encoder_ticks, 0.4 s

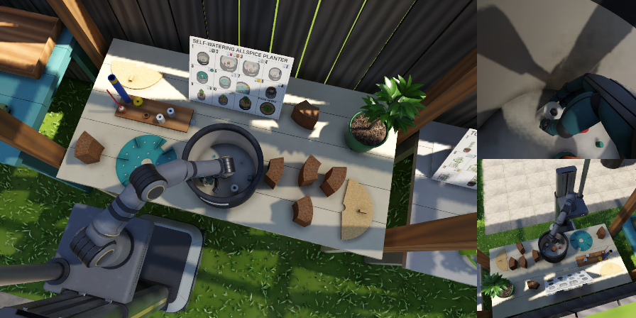R joints 30 63 -17 77 37 70 -138, 387 -233 50, -20 -12 -97, 18 97 -16, 24, tips 13 21 104, 18 57 105, 3 57 105. Torso joints 579. Base. Camera 128 -434 1395, 27 7 -96, 23 -97 0
2387,2761,1854,2925,2470,2846,478,24,13,21,104,18,57,105,3,57,105,579,0,0,2048

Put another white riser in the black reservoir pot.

2387,2762,1854,2925,2470,2846,478,28,13,18,104,18,60,105,3,60,105,579,0,0,2048
